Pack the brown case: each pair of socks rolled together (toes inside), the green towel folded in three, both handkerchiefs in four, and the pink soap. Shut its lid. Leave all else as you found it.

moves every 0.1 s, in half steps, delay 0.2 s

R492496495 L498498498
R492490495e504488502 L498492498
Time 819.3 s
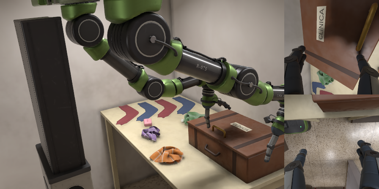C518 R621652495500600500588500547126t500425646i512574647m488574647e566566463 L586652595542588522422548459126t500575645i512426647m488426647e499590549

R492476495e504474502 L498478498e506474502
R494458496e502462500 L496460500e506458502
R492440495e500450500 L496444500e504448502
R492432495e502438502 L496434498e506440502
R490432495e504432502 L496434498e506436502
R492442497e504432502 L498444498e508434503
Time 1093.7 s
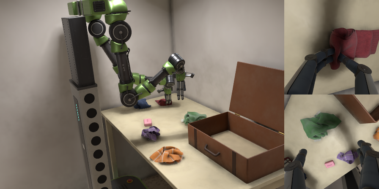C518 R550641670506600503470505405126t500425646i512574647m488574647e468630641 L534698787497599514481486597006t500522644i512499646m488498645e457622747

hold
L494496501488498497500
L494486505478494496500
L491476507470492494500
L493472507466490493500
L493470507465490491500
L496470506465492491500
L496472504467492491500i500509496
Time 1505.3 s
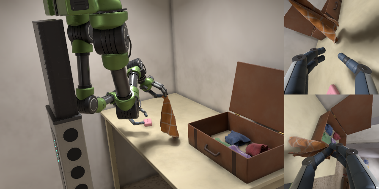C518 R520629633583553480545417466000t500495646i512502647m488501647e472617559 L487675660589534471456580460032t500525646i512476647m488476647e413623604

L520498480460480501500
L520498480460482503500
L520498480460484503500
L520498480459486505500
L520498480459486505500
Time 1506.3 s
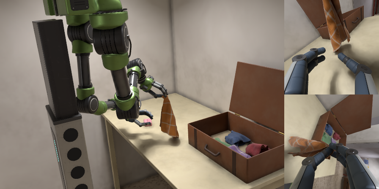C518 R520629633583553480545417466000t500495646i512502647m488501647e472617559 L496674652594524476468541415032t500525646i512476647m488476647e414624607

L522498480461496509500
L520498480459496511500
L520498480459498511500
L520496482461498511500
L513498485471500508500
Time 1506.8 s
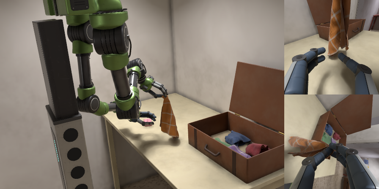C518 R520629633583553480545417466000t500495646i512502647m488501647e472617559 L501674648593523473469513406032t500525646i512476647m488476647e415624611

hold
L502498496
hold
hold
hold
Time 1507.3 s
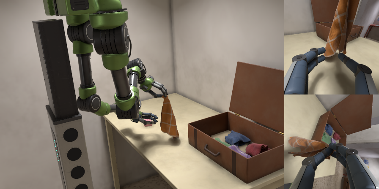C518 R520629633583553480545417466000t500495646i512502647m488501647e472617559 L503674647593523470469500405032t500525646i512476647m488476647e416625613

hold
hold
hold
L500498496
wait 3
L507500489500504500500
L518502481500506498500
L524502476500508498500
L526504472500510498500
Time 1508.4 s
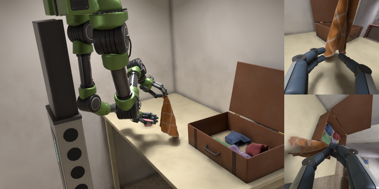C518 R520629633583553480545417466000t500495646i512502647m488501647e472617559 L504674645592523469468500405032t500525646i512476647m488476647e416625614

L526502472500510498500
L526502472500510498500
L520502482
hold
L502500494
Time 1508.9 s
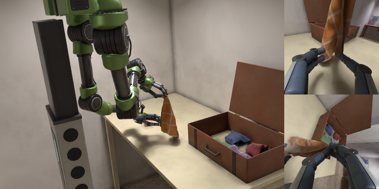C518 R520629633583553480545417466000t500495646i512502647m488501647e472617559 L509675641590521463462500408032t500525646i512476647m488476647e417625617

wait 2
L499498494t500496500i500504500m500504500
L499498490t500495500i500505500m500505500
L499498488t500495500i500505500m500505500
L499498488t500495500i500505500m500505500
L499498488t500495500i500505500m500505500
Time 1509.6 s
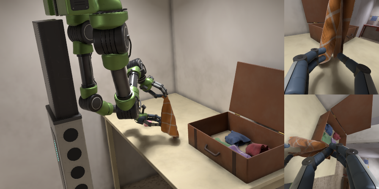C518 R520629633583553480545417466000t500495646i512502647m488501647e472617559 L510675640590521462461500408026t500522646i512479647m488479647e417625617

L499498488t500495500i500505500m500505500
L499498488t500495500i500505500m500505500
L499498488t500495500i500505500m500505500
L499500486t500495500i500505500m500505500
L499500486t500495500i500505500m500506500
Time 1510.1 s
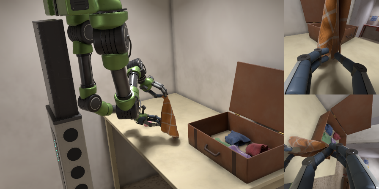C518 R520629633583553480545417466000t500495646i512502647m488501647e472617559 L510675638590521462461500408012t500515646i512486647m488486647e416625616

L499500486t500495500i500506500m500506500
L497498488t500495500i500506500m500506500
Lt500495500i500506500m500506500
L499498494t500495500i500506500m500506500
Lt500496498i500504498m500504498
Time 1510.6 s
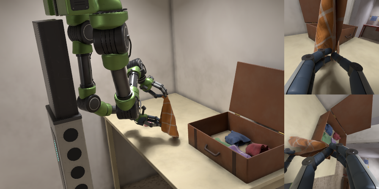C518 R520629633583553480545417466000t500495646i512502647m488501647e472617559 L510675635590521462461500408000t500507646i512493647m488494647e415625615

Lt500488494i500510495m500510495
Lt500481490i500515492m500515492
Lt500480489i500516492m500516492
Lt500481490
hold
hold
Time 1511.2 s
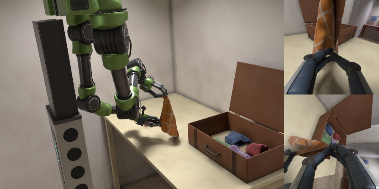C518 R520629633582553480545417466000t500495646i512502647m488501647e472617559 L510675635590521462461500408000t500504645i512496647m488497647e415625615

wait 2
R498500496500492502500 L491496513510502501500
R497502494498484502500 L484492527522504502500
R495506494496478502500 L479488538530504504500
R495506494496474500500 L477486540534504505500
R495506494496474500500 L477482540534504505500
R495506492496474500500 L479480540534504503500
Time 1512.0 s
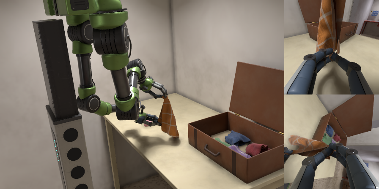C518 R520630633583553486548417471000t500495646i512502647m488501647e472618556 L507674639589527463460510409000t500504645i512496647m488497647e414625613

R497506494496474502500 L479480538534504505500
R497508494494474501500 L481478539534504505500
R497508494494474501500 L481476537534504505500
R495506494496474500500 L483474535534504503500
R495506492496474500500 L483474533534504503500
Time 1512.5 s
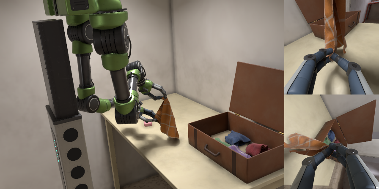C518 R519631632585553500553417484000t500495646i512501647m488502647e471620550 L503671648587538468456529415000t500504645i512496647m488497647e414624612

R495506492496474500500 L483472533534504503500
R497508492494474501500 L485472533534504505500
R497508494494474501500 L485470531534504505500
R497506494496474502500 L488470529536504505500
R497506494496474502500 L488468529536504505500t500483491
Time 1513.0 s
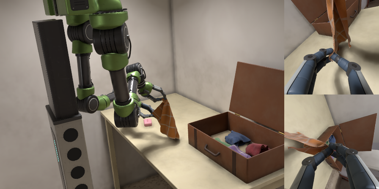C518 R519633632583554512555416495000t500495646i512501647m488502647e471622545 L500666655585546475453546424000t500504645i512496647m488497647e413624610

R497506492496474502500 L488466527534504505500
R497506492496474500500 L488466525534504503500
R495508494496472500500 L488464525534504503500
R497506494496472500500 L490464523534504503500
R497508494494474501500 L490462523534504505500
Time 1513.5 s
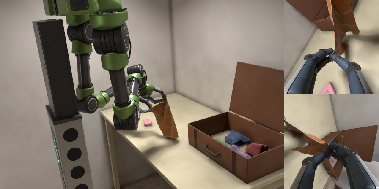C518 R518635631579555527555417510000t500495646i512501647m488502647e471623539 L497660662583554486449562440000t500504645i512496647m488497647e412624608

R497506494494474501500 L492462521534504505500
R497506494496474502500 L492460521534504505500
R497506494496474500500 L492460519534504503500
R497508494496474500500 L493458517534504503500
R497506494496474500500 L495458516536504503500
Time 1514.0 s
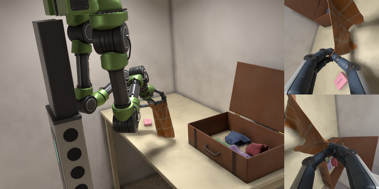C518 R517636631573557538553418522000t500495646i512500646m488502647e470624536 L496653667581559495446571456000t500503645i512496647m488497647e411624608

R497506494496474502500 L495456516536502505500
R497506494494474501500 L497456514534504505500
R497506494494474501500 L497454512534504503500
R497506494496474500500 L499456508532504503500
R496504496498482500500 L500466506524502502500
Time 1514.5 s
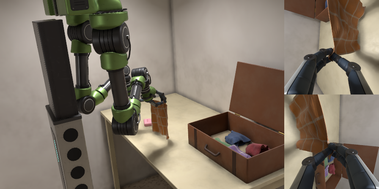C518 R517638630564559550548419535000t500495646i512500646m488502647e470624531 L495644671579561509442578477000t500503645i512496647m488497647e408623607

R496502496498490500500
hold
hold
hold
hold
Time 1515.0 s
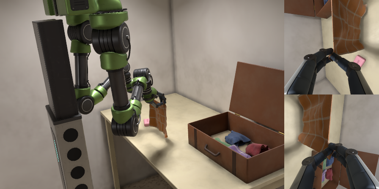C518 R516639630558560555544420541000t500495646i512500646m488502647e470625530 L495639672578560516441580488000t500503645i512496647m488497647e407623607

hold
hold
hold
hold
hold
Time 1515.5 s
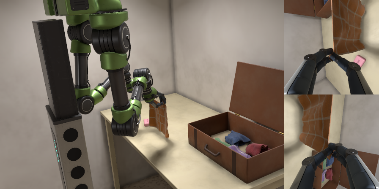C518 R516639630558560555544420541000t500495646i512500646m488502647e470625530 L495639672578560516441580488000t500503645i512496647m488497647e407623607

hold
hold
hold
hold
hold
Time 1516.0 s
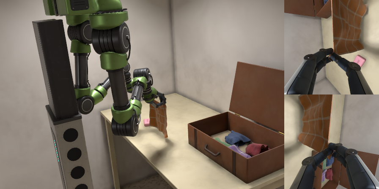C518 R516639630558560555544420541000t500495646i512500646m488502647e470625530 L495639673578560516441580488000t500503645i512496647m488497647e407623607

hold
hold
hold
R502510500500500502500 L500510498500500502500
R506522502498500502500 L504522500500500504500
R508532503496500504500 L508532503500500506500
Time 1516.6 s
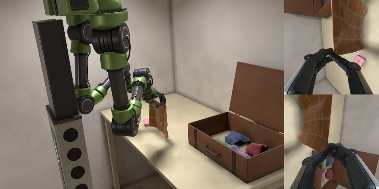C518 R516639630558560555544420541000t500495646i512500646m488502647e470625530 L495639673578560516441580488000t500503645i512496647m488497647e407623607

R510536505496500504500 L510536505500500506500
R515538507496500504500 L517538507
R525540512498500504500 L525540512500500504500
R531542515498500504500 L531540515500500504500
R535542515498500504500 L533542515500500506500
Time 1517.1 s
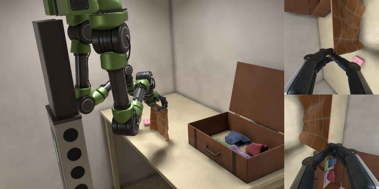C518 R519647632557563553546423543000t500495646i512500646m488502647e471624532 L498647674576563515438578488000t500503645i512496647m488497647e408624609

R535542517498500504500 L535542515
R535542515498500504500 L535542515500500504500
R535540517496500504500 L535540517500500504500
R535540515 L535540517500500504500
R533540515 L533538517500500504500
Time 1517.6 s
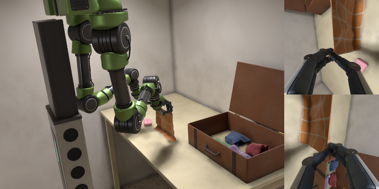C518 R526656635555566551548425545000t500495646i512500646m488502647e473624536 L505656678574566515436575487000t500503645i512496647m488497647e413625614

R533538515498498502500 L533538515500500504500
R533536515 L533536515500500504500
R533534515498500502500 L533534515
R531534515498500502500 L531534515500500502500
R531534513498500504500 L531534515500500504500
